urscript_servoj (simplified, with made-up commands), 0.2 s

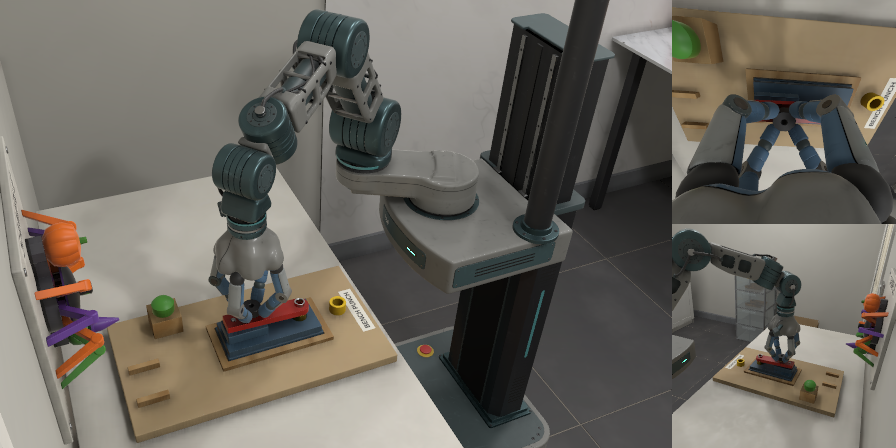R joints 28 -67 27 89 0 64 -100, 534 191 99, 0 0 -100, -76 65 0, 26, tips 0 -23 156, 23 0 157, 0 23 157, -22 0 156. Torso joints 583. Base. Camera 783 1047 939, -34 -72 -60, -92 40 3
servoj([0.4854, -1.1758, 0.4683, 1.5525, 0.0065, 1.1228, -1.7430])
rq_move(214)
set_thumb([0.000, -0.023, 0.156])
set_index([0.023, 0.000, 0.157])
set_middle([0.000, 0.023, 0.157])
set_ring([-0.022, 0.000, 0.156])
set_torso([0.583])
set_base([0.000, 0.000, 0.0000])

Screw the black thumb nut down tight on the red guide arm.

servoj([0.4833, -1.1715, 0.4657, 1.5524, 0.0037, 1.1263, -1.2193])
rq_move(237)
set_thumb([0.000, -0.011, 0.151])
set_index([0.004, 0.000, 0.148])
set_middle([0.000, 0.004, 0.148])
set_ring([-0.005, 0.000, 0.148])
set_base([0.000, 0.000, 0.0001])
